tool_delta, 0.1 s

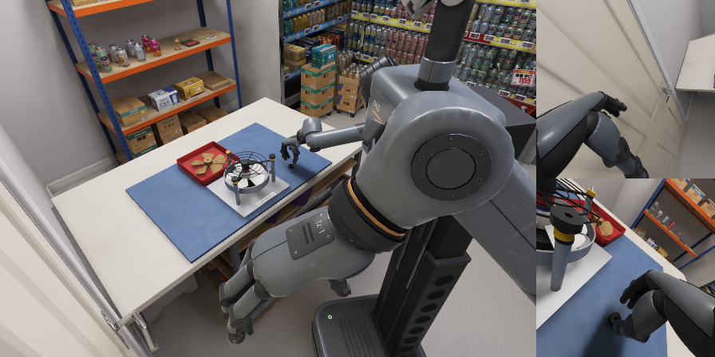R 55 880 1161, 0 100 -2, -69 1 72, 30, tips 17 23 124, 26 70 125, 6 70 125, -13 41 67. L 7 331 188, 0 100 0, 99 0 13, 96, tips 17 13 122, 29 -106 123, 6 -107 125, -18 -107 121. Base. Camera 946, -3 65 76, 100 5 0

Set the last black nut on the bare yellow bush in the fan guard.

R499500505t500500500i500500500m500500500r500500500 L500500500 B500500500
